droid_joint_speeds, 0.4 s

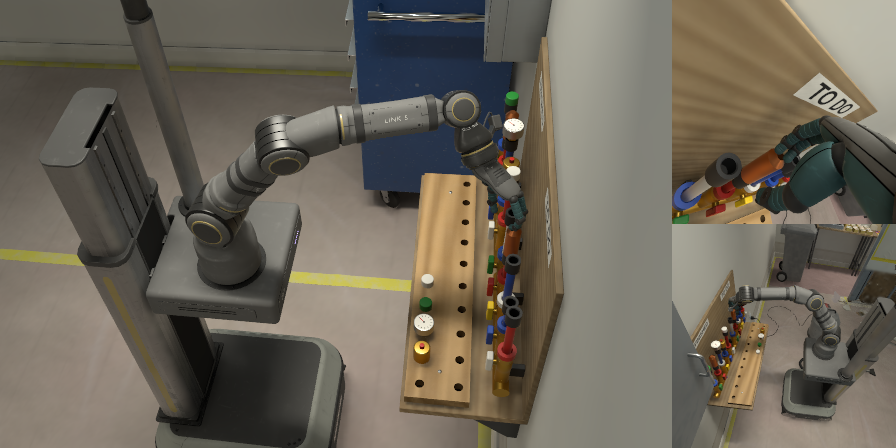R joints 10 31 30 62 -54 72 69, 615 -13 318, 7 -7 -100, 68 -72 9, 40, tips 13 13 105, 20 66 106, 6 66 105. Torso joints 452. Base. Camera 516 -925 1348, -15 64 -76, 99 15 -7

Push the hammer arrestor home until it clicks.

[0.05, -0.29, 0.02, 0.35, 0.09, -0.03, 0.09, 0.50, 0.000, 0.000, 0.000, 0.000, 0.000, -0.003, -0.001, 0.000, -0.001, 0.002, 0.000, 0.000, 0.000]
